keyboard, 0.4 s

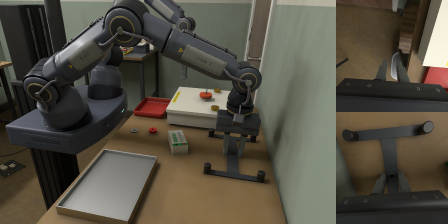R 191 391 565, -1 100 0, -98 -1 22, 30. L 79 313 1062, 0 100 0, -23 0 -97, 22. Base. Camera 1254, 0 43 90, 100 -1 0

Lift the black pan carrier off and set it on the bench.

R> f4 z11
